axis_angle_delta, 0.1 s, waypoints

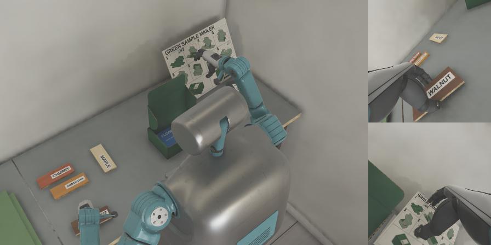R 524 -337 1130, 50 0 -87, 87 0 50, 72, tips 15 4 124, 21 90 125, 4 90 126. L 349 348 842, 1 0 -100, -99 12 -1, 49, tips 14 -13 124, 21 -77 125, 4 -78 125. Base. Camera -391 490 2181, 51 -41 -75, -62 -79 1

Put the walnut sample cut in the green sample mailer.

right position: 0.0 0.0 -0.1; rotation: -0.62 -0.79 0.01 0.4; gripper: 7.1; thumb: 0.0 0.0 0.0; index: 0.1 0.0 0.0; middle: 0.0 0.0 0.0
left position: 1.0 -1.5 1.5; rotation: 0.53 0.60 -0.60 0.7; gripper: 3.5; thumb: 0.2 -2.5 -0.4; index: 0.0 1.7 -0.3; middle: 0.0 0.7 -0.1
base: 0.0 -0.1 0.0
